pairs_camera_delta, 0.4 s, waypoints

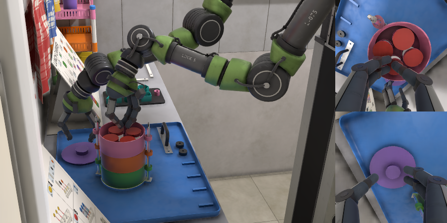R -272 76 1377, -2 89 45, 100 1 2, 50, tips 0 -34 145, 12 33 147, -12 33 147. L -125 32 1232, -2 89 45, -76 28 -59, 0, tips 0 9 144, 12 -8 146, -12 -8 146. Base. Camera 761, 2 -89 -45

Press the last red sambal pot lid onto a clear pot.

R: position x=+1 y=+0 z=+0 grip=+1 thumb thumb_x=+0 thumb_y=+0 thumb_z=+0 middle middle_x=+0 middle_y=+0 middle_z=+0 | L: position x=+24 y=+16 z=+0 rotation rx=+0.0 ry=+0.0 rz=-0.1 grip=+5 thumb thumb_x=+0 thumb_y=+3 thumb_z=+1 index index_x=+0 index_y=-2 index_z=+1 middle middle_x=+0 middle_y=-3 middle_z=+1 | base forward=+0 left=+0 turn_left=+0.0
